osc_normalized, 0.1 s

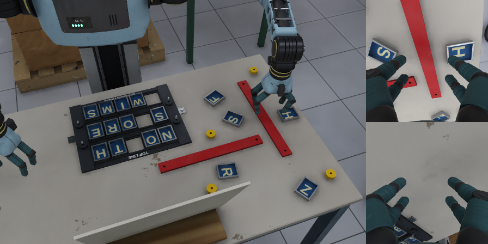R 438 -240 78, 0 0 -100, -48 -88 0, 65, tips 19 -41 131, 19 41 131, -19 41 131, -19 -41 131. L 325 496 69, 0 -1 -100, 5 100 -1, 65, tips 19 41 131, 19 -41 131, -19 -41 131, -19 41 131. Base. Camera 1016 137 900, -62 8 -78, 13 99 0

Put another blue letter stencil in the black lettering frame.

[0.000, 0.000, 0.000, 0.000, 0.000, 0.000, -0.18, 0.000, 0.000, 0.000, 0.000, 0.000, 0.000, 0.000, 0.000, 0.000, 0.000, 0.000, 0.000, -0.015, 0.088, -0.031, -0.003, 0.009, 0.054, -0.18, 0.000, 0.000, 0.000, 0.000, 0.000, 0.000, 0.000, 0.000, 0.000, 0.000, 0.000, 0.000, 0.000, 0.000, 0.000]
